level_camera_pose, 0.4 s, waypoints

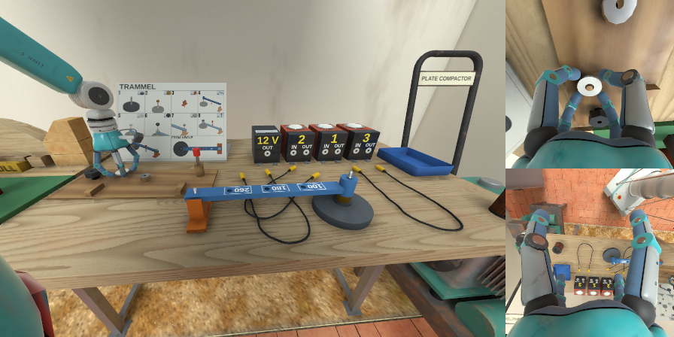R 420 -137 31, 0 100 0, -81 0 59, 126, tips 0 -73 123, 72 0 123, 0 72 123, -72 0 123. L -406 251 459, 0 100 -1, 68 0 -74, 39, tips 0 26 123, 27 0 123, 0 -27 123, -27 0 123. Base. Head 36 28. Camera 279, 0 47 88, 100 0 0
R605466258500600500419500559126t500500500i500500500m500500500r500500500 L399563365500600499568500426039t500500500i500500500m500500500r500500500 B500500500 E500500

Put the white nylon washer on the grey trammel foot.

L399563365500600499568500426017t500493500i492500500m500507500r508500500
